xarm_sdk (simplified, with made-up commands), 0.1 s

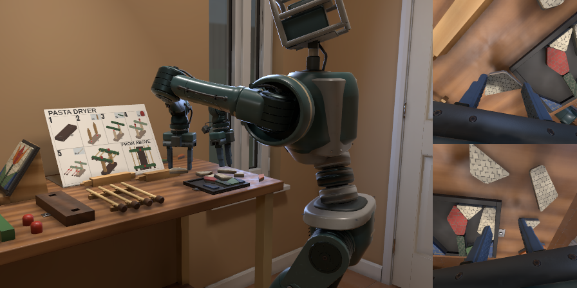R 409 -165 62, -15 0 -99, 1 -100 -1, 47. L 499 6 71, 0 0 -100, -96 -28 0, 61. Base. Camera -357 1195 405, 50 -85 -17, -86 -51 0
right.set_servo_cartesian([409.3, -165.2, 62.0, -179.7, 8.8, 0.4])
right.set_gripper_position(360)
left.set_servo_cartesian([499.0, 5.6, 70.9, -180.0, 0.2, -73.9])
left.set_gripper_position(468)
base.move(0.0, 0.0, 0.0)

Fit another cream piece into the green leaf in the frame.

right.set_servo_cartesian([431.3, -207.2, 62.1, -180.1, 5.3, 7.8])
left.set_servo_cartesian([471.4, -14.3, 71.8, -180.5, 0.1, -64.4])
left.set_gripper_position(405)
base.move(-0.2, 0.0, 0.0)
